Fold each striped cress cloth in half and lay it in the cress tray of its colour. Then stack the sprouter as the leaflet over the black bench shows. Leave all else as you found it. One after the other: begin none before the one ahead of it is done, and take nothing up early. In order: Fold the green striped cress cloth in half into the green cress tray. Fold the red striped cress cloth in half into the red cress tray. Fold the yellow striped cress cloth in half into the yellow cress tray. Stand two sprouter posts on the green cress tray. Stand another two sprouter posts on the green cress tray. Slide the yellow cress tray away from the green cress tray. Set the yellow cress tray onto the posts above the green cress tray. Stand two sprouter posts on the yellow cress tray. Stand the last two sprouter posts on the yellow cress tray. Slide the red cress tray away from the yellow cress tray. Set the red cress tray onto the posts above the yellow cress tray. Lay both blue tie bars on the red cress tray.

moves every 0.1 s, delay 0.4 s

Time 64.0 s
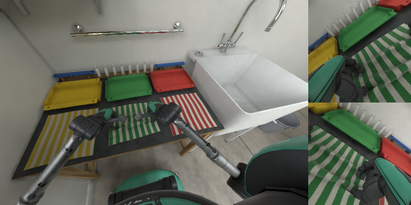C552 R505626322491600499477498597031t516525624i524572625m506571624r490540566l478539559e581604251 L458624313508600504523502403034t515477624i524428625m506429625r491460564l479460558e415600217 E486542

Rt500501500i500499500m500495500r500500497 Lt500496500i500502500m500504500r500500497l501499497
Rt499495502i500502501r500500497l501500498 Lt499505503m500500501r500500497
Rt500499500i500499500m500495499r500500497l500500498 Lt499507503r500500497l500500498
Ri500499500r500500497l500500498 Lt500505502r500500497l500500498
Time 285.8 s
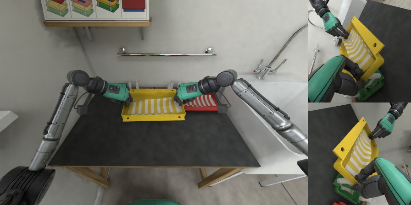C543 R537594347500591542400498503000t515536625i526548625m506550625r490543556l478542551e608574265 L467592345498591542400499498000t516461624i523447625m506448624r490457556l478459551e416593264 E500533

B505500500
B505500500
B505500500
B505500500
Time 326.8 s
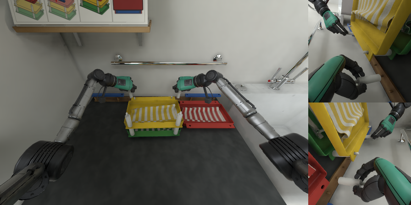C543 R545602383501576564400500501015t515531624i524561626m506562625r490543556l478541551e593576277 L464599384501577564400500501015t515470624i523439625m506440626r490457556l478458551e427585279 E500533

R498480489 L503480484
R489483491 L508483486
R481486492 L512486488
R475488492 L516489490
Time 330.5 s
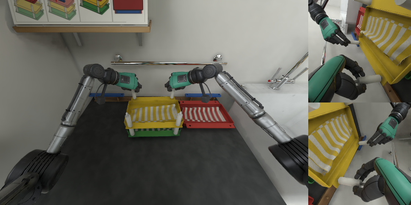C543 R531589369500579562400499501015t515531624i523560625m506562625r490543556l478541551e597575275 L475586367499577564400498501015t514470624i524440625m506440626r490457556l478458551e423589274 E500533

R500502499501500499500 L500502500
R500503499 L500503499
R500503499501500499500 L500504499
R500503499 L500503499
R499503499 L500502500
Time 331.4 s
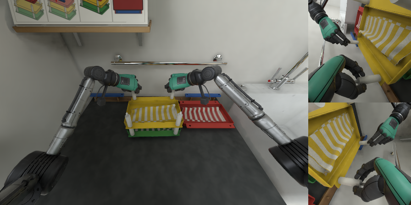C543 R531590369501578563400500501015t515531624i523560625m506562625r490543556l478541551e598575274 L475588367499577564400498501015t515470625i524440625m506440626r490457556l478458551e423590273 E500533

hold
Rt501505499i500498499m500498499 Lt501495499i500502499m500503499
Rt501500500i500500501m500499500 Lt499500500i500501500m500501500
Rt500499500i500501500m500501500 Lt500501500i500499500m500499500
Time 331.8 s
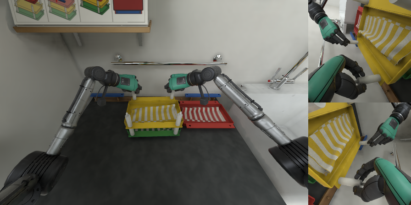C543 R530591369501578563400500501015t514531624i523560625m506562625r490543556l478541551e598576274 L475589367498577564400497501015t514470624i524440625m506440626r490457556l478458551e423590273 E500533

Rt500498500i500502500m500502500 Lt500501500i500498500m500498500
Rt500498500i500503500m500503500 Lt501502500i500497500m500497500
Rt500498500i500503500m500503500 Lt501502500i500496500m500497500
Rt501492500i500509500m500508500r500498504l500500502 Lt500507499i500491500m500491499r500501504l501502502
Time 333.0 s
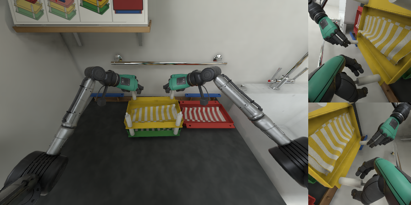C543 R530591369501578563400500501035t515522624i524572626m506572625r490541562l479539557e598576274 L475589367498577564400497501036t514479624i524428625m506428625r490460561l478460556e423590273 E500533

Rr500499501
hold
R500499499 L500499499
R500493497 L500494497l501501501
R499487495 L500488495
R499482492 L499482492
R500481491 L499481491
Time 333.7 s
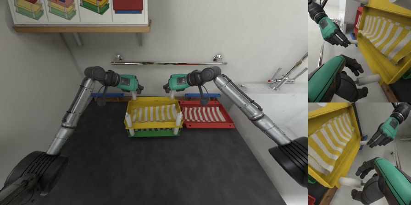C543 R530591369501578563400500501035t515522624i524572626m506572625r490540565l478539559e598576274 L475589367498577564400497501036t515479624i524428625m506428625r490460566l478460559e423590273 E500533

R501481490 L500481490
R502483489500501500500t500497500i500503500m500503500 L502483490
R504488488499504501500t500492500i500508500m500508500 L502485490499500499500e502499502
R508491488498507502500t500491500i500509500m500509500 L503487490498500499500
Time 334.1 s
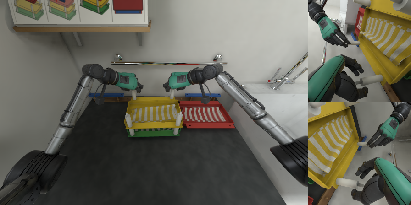C543 R530587367501578563400500501035t515522624i524572626m506572625r490540566l478539559e598575274 L474585365498577564400497501036t515479624i524428625m506428625r490460566l479461560e422589273 E500533

R513493488497509503500 L504489490497500499500
R518493489497510504500 L506490490497500499500
R522495489496510504500 L506491491497500499500
R524496489497510504500 L507492491
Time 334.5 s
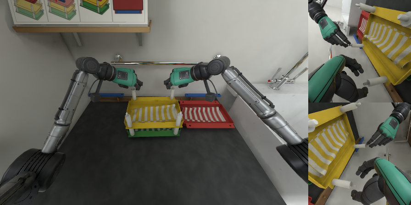C543 R531580362502578563400500503042t515519624i524575626m506576625r490540566l478539559e601573273 L475578361498577564400497501036t515479624i524428625m506428625r490460566l479461560e422588274 E500533

R524497489497510504500 L507493492498500499500
R522498490497510504500 L507495492497500499500
R520498491496510503500 L506496493497500499500
R518500491496510503500 L506498494
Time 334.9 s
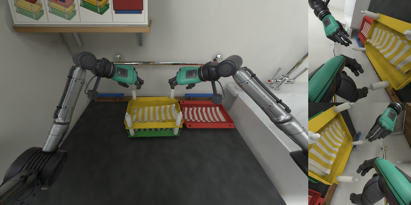C543 R538578358506580559401495517054t515512624i524581626m506582625r490540566l478539559e606572268 L477574357499580560400499501036t515479624i524428625m506428625r490460566l479461560e423587275 E500533

R516501491496511504500 L505498495498500500500
R515502492496511504500 L505499495
R515504492495511504500 L506498496498501500500
R515504492495511504500 L506499496
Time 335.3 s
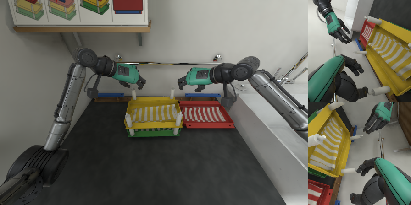C543 R547577353509583555405491531054t515512624i524582626m506582625r490540566l478539559e612571262 L479572354500582558400500501036t515479624i524428625m506428625r490460566l479461560e424587276 E500533

R515506492496511504500e510493486 L506499496499500500500
R514506492496511504500 L506499496499500500500
R514507493496511504500 L506499496498500500500
R514509493496511504500 L505499496
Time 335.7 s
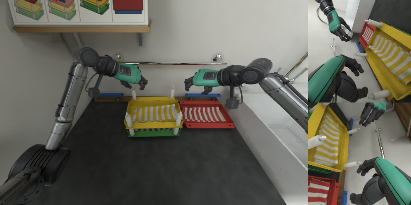C543 R553578350512587548412488545054t515512624i524582626m506582625r490540566l478539559e616570256 L482572352500583556400500501036t515479624i524428625m506428625r490460566l479461560e425586277 E500533

R514510493496512504500 L505499497498500500500
R513510493495512504500 L505499497
R513510493496511504500 L506499497499500500500
R512511494496511504500 L506499497499500500500
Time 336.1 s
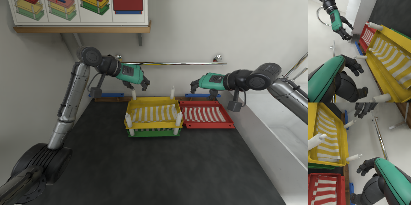C543 R559581346514590541421486559054t515512624i524582626m506582625r490540566l478539559e620568251 L484572350501584554400500501036t515479624i524428625m506428625r490460566l479461560e426586278 E500533

R513511494496511504500 L506498497498500500500
R512512494495511504500 L506499497
R512512494496511504500 L506499497499500500500
R511513494496511504500 L506500497499500500500
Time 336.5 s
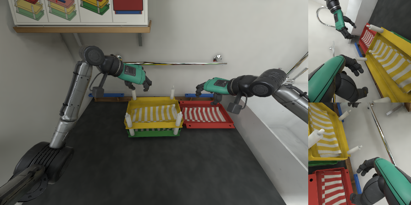C543 R565585343515593533432485572054t515512624i524582626m506582625r490540566l478539559e622567246 L486571349500585553400500501036t515479624i524428625m506428625r490460566l479461560e427586278 E500533

R510513494496511504500 L506499497498500500500
R510513495495511504500 L507500497
R510513495495511504500 L507499497498500500500
R510514495496511504500 L507499497
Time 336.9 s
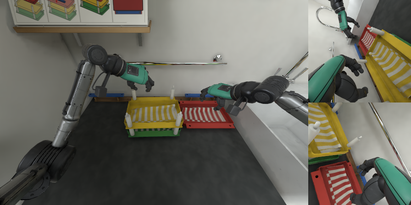C543 R570590340514596525445486583054t515512624i524582626m506582625r490540566l478539559e624565241 L489571348500586551400500501036t515479624i524428625m506428625r490460566l479461560e428586279 E500533

R509516495496511503500 L507499497499500500500
R509517495496512504500 L508499497499500500500
R509520495496512504500 L509499497498500500500
R509522495496511504500 L510500497
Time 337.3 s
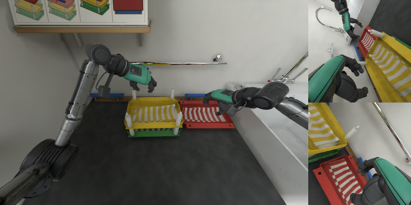C543 R574596338511598517460488591054t515512624i524582626m506582625r490540566l478539559e625565238 L491571347500587549400500501036t515479624i524428625m506428625r490460566l479461560e430585280 E500533

R508523495496511504500 L509500497498500500500
R508523496496511504500 L509500497
R506522497496511504500 L508500497498500500500
R504520497496511504500 L506500498
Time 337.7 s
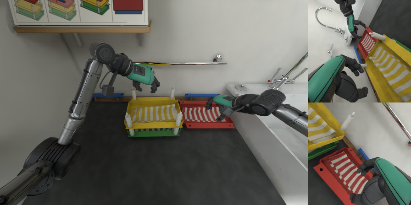C543 R578603336508599510476492597054t515512624i524582626m506582625r490540566l478539559e625566235 L495571345500588547400500501036t515479624i524428625m506428625r490460566l479461560e432585281 E500533

R503518498496509503500 L504499499
R502516499497506502500 L503499500499500499500
R500514500 L503499500e496496503
R500513500e499503500 L502499500499500500500e492494503
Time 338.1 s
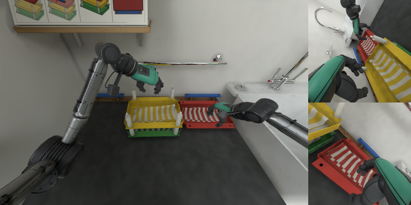C543 R580612334503600504491496600054t515512624i524582626m506582625r490540566l478539559e624569234 L498571344500589545400500501036t515479624i524428625m506428625r490460566l479461560e434584282 E500533

R500512500 L501500500e494495502
R500511500 L502500500
R499511499
R500509500 L501499499499500500500
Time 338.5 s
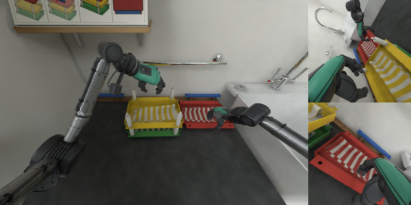C543 R581619333500600500501500600054t515512624i524582626m506582625r490540566l478539559e622573233 L500571344501590544400500501036t515479624i524428625m506428625r490460566l479461560e434584282 E500533

R500506500
R500505500 L500499500
hold
hold
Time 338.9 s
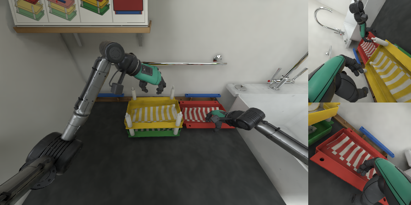C543 R581624333500600500501500600054t515512624i524582626m506582625r490540566l478539559e621574233 L501571344500590543400500501036t515479624i524428625m506428625r490460566l479461560e433582283 E500533

hold
R500499497 L500500500
R500499493
R500500490
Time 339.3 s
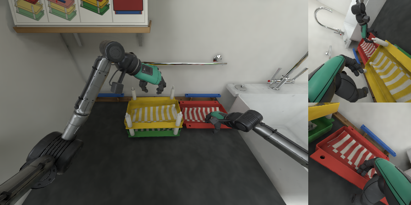C543 R581627333500600500501500600054t515512624i524582626m506582625r490540566l478539559e621575233 L501571344500591542400500501036t515479624i524428625m506428625r490460566l479461560e433582283 E500533

R500500488
R501500487
R501500486
R500500485
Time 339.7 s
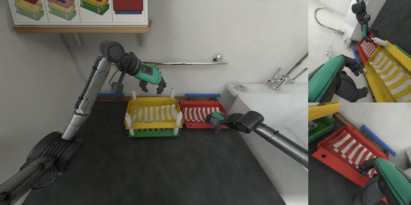C543 R581626331500600500501500600054t515512624i524582626m506582625r490540566l478539559e621574232 L501571344500591542400500501036t515479624i524428625m506428625r490460566l479461560e433582283 E500533

R500500485
R500500485m500499500e507485492
R500500486e507484493
R500500486e505486493
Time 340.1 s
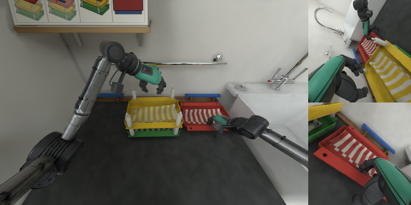C543 R581626326500600500500500600055t515512624i524582626m506582625r490540566l478539559e623571228 L501571344500591542400500501036t515479624i524428625m506428625r490460566l479461560e433582283 E500533

R500499488e504488493
R500500489i500499500e503491494
R500500491e502493495
Re501496497
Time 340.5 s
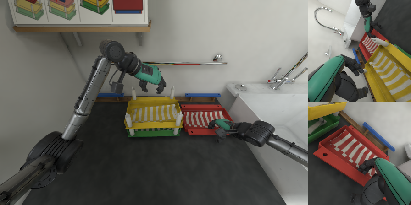C543 R581626320500600500501500600055t515512624i524582626m506582625r490540566l478539559e626565224 L501571344500591542400500501036t515479624i524428625m506428625r490460566l479461560e433582283 E500533

R500499498
hold
hold
hold
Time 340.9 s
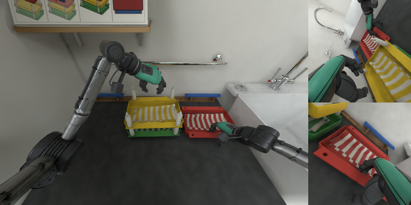C543 R581626316500600500501500600055t515512624i524582626m506582625r490540566l478539559e627561222 L501571344500591542400500501036t515479624i524428625m506428625r490460566l479461560e433582283 E500533

hold
B499500500
B497500500
B495500500
Ri500499499 B493500500
B492500500
B491500500
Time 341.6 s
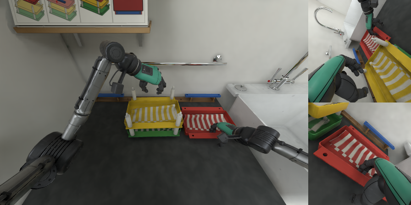C543 R581626316500600500500500600055t515512624i524582626m506582625r490540566l478539559e627561222 L501571344500591542400500501036t515479624i524428625m506428625r490460566l479461560e433582283 E500533

B490500500
B489500500
Ri500499501 B489500500
B489500500
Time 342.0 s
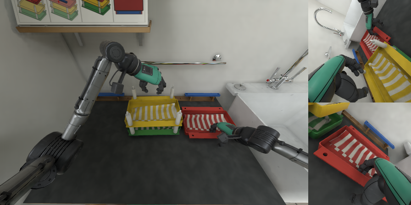C543 R581626316500600500500500600055t515512624i524582625m506582625r490540566l478539559e627561222 L501571344500591542400500501036t515479624i524428625m506428625r490460566l479461560e433582283 E500533

B489500500
B490500500
B491501500
B492501500
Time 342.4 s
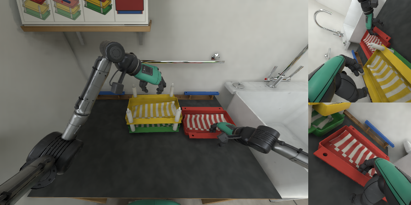C543 R581626316500600500500500600055t515512624i524582625m506582625r490540566l478539559e627561222 L501571344500591542400500501036t515479624i524428625m506428625r490460566l479461560e433582283 E500533

B493500499
B495499500
B496500500
hold
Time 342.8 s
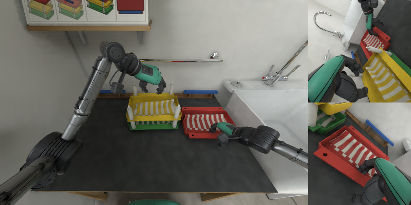C543 R581626316500600500500500600055t515512624i524582626m506582625r490540566l478539559e627561222 L501571344500591542400500501036t515479624i524428625m506428625r490460566l479461560e433582284 E500533

hold
B499500500
B496500500
B494500500
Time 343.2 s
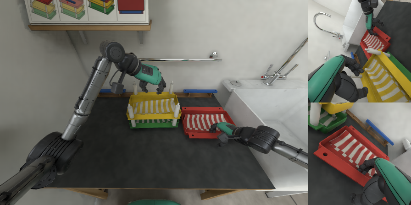C543 R581626316500600500500500600055t515512624i524582626m506582625r490540566l478539559e627561222 L501571344500591542400500501036t515479624i524428625m506428625r490460566l479461560e433582284 E500533

Ri500499499 B493500500
B492500500
R500500500 B491500500
B490500500
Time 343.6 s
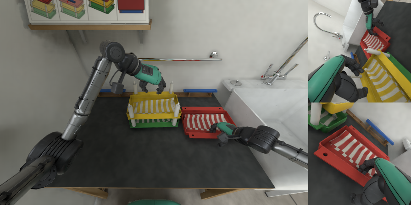C543 R581627316500600500500500600055t515512624i524582626m506582625r490540566l478539559e628561221 L501571344500591542400500501036t515479624i524428625m506428625r490460566l479461560e433582283 E500533

B490500500
B489500500
Ri500500501 B489500500
B489500500
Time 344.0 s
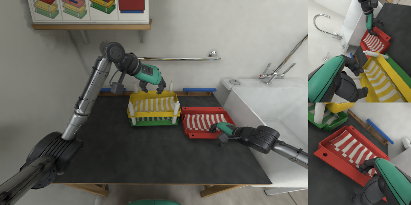C543 R581627316500600500500500600054t515512624i524582625m506582625r490540566l478539559e628561222 L501571344500591542400500501036t515479624i524428625m506428625r490460566l479461560e433582283 E500533

B490500500
B491500499
Ri500499500 B492500499
B494500500
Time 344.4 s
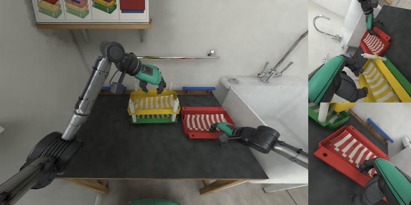C543 R581627316500600500500500600055t515512624i524582625m506582625r490540566l478539559e627561222 L501571344500591542400500501036t515479624i524428625m506428625r490460566l479461560e433582283 E500533

B495500501
hold
B498500500
hold
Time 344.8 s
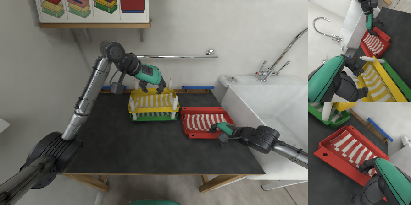C543 R581626316500600500500500600055t515512624i524582626m506582625r490540566l478539559e627561222 L501571344500591542400500501036t515479624i524428625m506428625r490460566l479461560e433582283 E500533

B498500500
B496501500
Ri500498499 B494501500
B493500499
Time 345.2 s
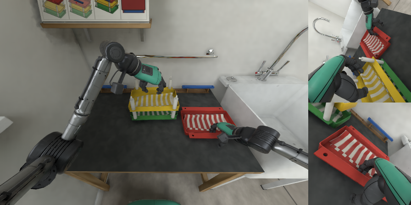C543 R581626316500600500500500600055t515512624i524582626m506582625r490540566l478539559e627561222 L501571344500591542400500501036t515479624i524428625m506428625r490460566l479461560e433582284 E500533

B492500500
B491500500
B490500500
B489500500
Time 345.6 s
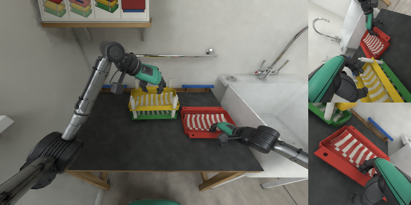C543 R581627316500600500500500600055t515512624i524582625m506582625r490540566l478539559e627561221 L501571344500591542400500501036t515479624i524428625m506428625r490460566l479461560e433582283 E500533

Ri500500501 B489500500
B489500500
B490500500
B490500500
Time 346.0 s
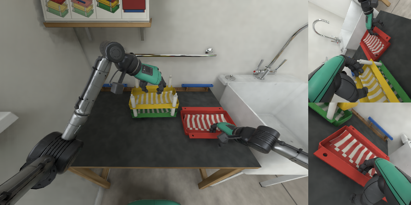C543 R581627316500600500500500600054t515512624i524581625m506582625r490540566l478539559e628561221 L501571344500591542400500501036t515479624i524428625m506428625r490460566l479461560e433582283 E500533

B491500499
B492500500
B494500500
B495500500
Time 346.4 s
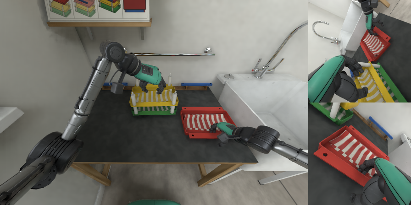C543 R581627316500600500500500600055t515512624i524582626m506582625r490540566l478539559e627561222 L501571344500591542400500501036t515479624i524428625m506428625r490460566l479461560e433582283 E500533

hold
Ri500499499
B499500500
B497500500
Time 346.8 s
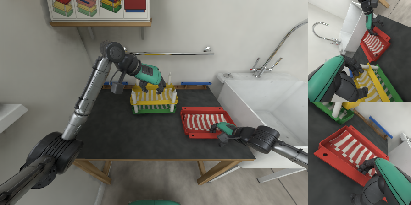C543 R581626316500600500500500600055t515512624i524582626m506582625r490540566l478539559e627561222 L501571344500591543400500501036t515479624i524428625m506428625r490460566l479461560e433582284 E500533

B496500500
B494500500
B493500500
B491500500
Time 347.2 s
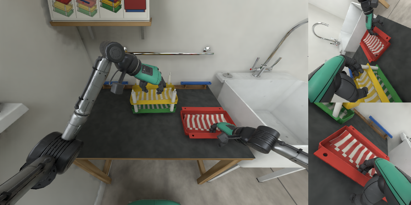C543 R581627316500600500500500600054t515512624i524582625m506582625r490540566l478539559e627561221 L501571344500591542400500501036t515479624i524428625m506428625r490460566l479461560e433582283 E500533

Ri499499501 B491500500
B490500500
B490500500
Ri500499500 B489500500
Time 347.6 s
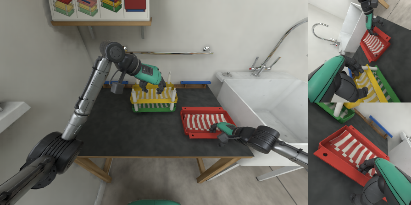C543 R581627316500600500500500600055t515512624i524582625m506582625r490540566l478539559e627561222 L501571344500591542400500501036t515479624i524428625m506428625r490460566l479461560e433582283 E500533

B489500500
B489501500
B490501500
B491500500
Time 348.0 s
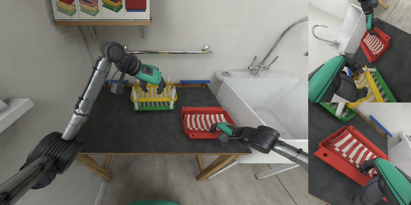C543 R581626316500600500500500600055t515512624i523582626m506582625r490540566l478539559e627561222 L501571344500591542400500501036t515479624i524428625m506428625r490460566l479461560e433582283 E500533

Ri501499500 B492500500
B494500500
B495500500
hold
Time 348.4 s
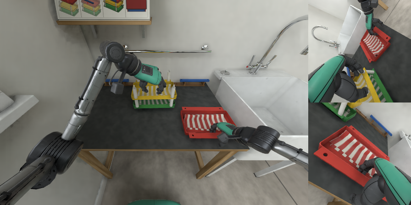C543 R581626316500600500500500600055t515512624i523582626m506582625r490540566l478539559e627561222 L501571344500591542400500501036t515479624i524428625m506428625r490460566l479461560e433582284 E500533

hold
Ri500499499 B499500499
B496500499
B493500500
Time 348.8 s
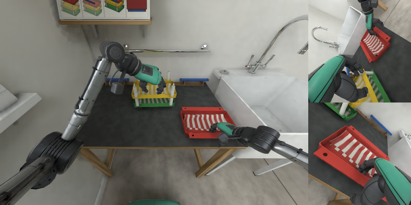C543 R581626316500600500500500600054t515512624i524582626m506582625r490540566l478539559e628561222 L501571344500591542400500501036t515479624i524428625m506428625r490460566l479461560e433582284 E500533

Ri499500500 B491500500
B490500500
B491500500
B493500500
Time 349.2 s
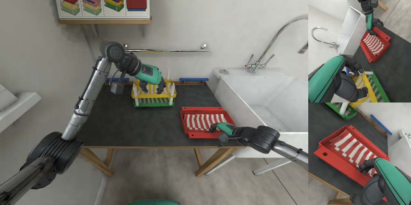C543 R581627316500600500500500600055t515512624i524582625m506582625r490540566l478539559e627561221 L501571344500591542400500501036t515479624i524428625m506428625r490460566l479461560e433582283 E500533

B495500500
hold
hold
Ri500499501
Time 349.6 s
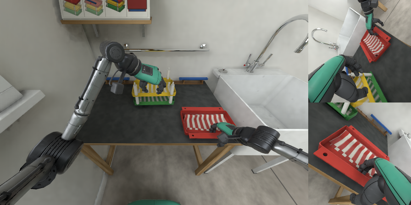C543 R581627316500600500500500600055t515512624i523582625m506582625r490540566l478539559e627561222 L501571344500591543400500501036t515479624i524428625m506428625r490460566l479461560e433582284 E500533

hold
hold
hold
Re495513494
